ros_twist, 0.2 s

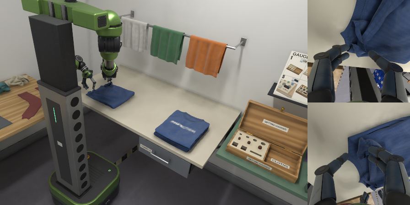R 532 208 872, 0 -14 -99, -25 -96 14, 46, tips 0 -32 146, 12 31 147, -12 31 146. L 330 218 871, -1 -21 -98, 21 -96 20, 45, tips 0 32 145, 12 -30 147, -12 -30 147. Base. Camera -892 -1076 1854, 74 41 -53, 53 -85 8

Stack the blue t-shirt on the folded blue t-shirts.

right_twist: {linear: {x: 0.001, y: -0.012, z: 0.048}, angular: {x: 0.00, y: 0.00, z: 0.00}}
right_gripper: {position: 0.046}
right_thumb: {thumb_x: 0.000, thumb_y: 0.000, thumb_z: 0.000}
right_index: {index_x: 0.000, index_y: 0.000, index_z: 0.000}
right_middle: {middle_x: 0.000, middle_y: 0.000, middle_z: 0.000}
left_twist: {linear: {x: 0.001, y: -0.015, z: 0.046}, angular: {x: 0.00, y: 0.00, z: 0.00}}
left_gripper: {position: 0.045}
left_thumb: {thumb_x: 0.000, thumb_y: 0.000, thumb_z: 0.000}
left_index: {index_x: 0.000, index_y: 0.000, index_z: 0.000}
left_middle: {middle_x: 0.000, middle_y: 0.000, middle_z: 0.000}
cmd_vel: {linear: {x: 0.000, y: 0.000}, angular: {z: 0.00}}
